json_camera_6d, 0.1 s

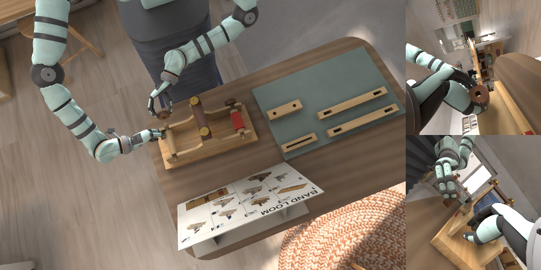R -163 9 1118, 58 8 81, 75 -45 -49, 14, tips 13 26 105, 18 53 105, 4 52 106. L -150 -83 1136, 22 95 21, 95 -26 19, 39, tips 13 -13 104, 18 -64 106, 4 -64 105. Base. Camera 1117, -10 -30 -95
{"right": {"position": [-0.163, 0.009, 1.118], "rotation": [-0.324, -0.892, 0.316, 0.751, -0.445, -0.488], "gripper": 0.014, "thumb": [0.013, 0.026, 0.105], "index": [0.018, 0.053, 0.105], "middle": [0.004, 0.052, 0.106]}, "left": {"position": [-0.150, -0.083, 1.136], "rotation": [-0.234, -0.160, 0.959, 0.947, -0.262, 0.187], "gripper": 0.039, "thumb": [0.013, -0.013, 0.104], "index": [0.018, -0.064, 0.106], "middle": [0.004, -0.064, 0.105]}, "base": [0.000, 0.000, 0.000]}

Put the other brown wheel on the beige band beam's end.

{"right": {"position": [-0.162, 0.008, 1.118], "rotation": [-0.324, -0.891, 0.317, 0.751, -0.446, -0.486], "gripper": 0.014, "thumb": [0.013, 0.026, 0.105], "index": [0.018, 0.052, 0.105], "middle": [0.004, 0.052, 0.105]}, "left": {"position": [-0.148, -0.076, 1.134], "rotation": [-0.221, -0.156, 0.963, 0.950, -0.258, 0.176], "gripper": 0.024, "thumb": [0.014, -0.027, 0.102], "index": [0.018, -0.055, 0.104], "middle": [0.004, -0.059, 0.104]}, "base": [0.000, 0.000, 0.000]}
